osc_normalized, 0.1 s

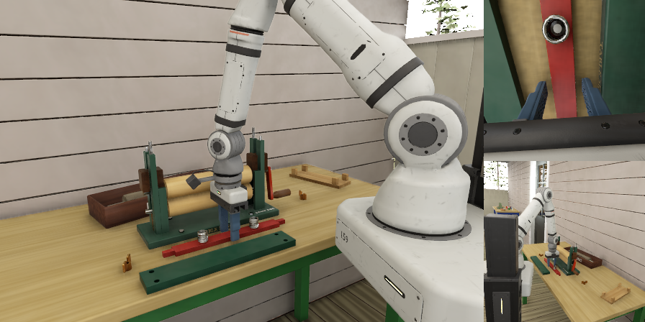R 364 -269 19, 0 -1 -100, 36 -93 1, 46. Base. Camera 449 494 390, -15 -96 -24, -99 16 -2

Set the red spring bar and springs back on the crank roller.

[0.001, -0.001, -0.004, 0.000, 0.000, 0.000, 0.16, 0.000, 0.000, 0.000]
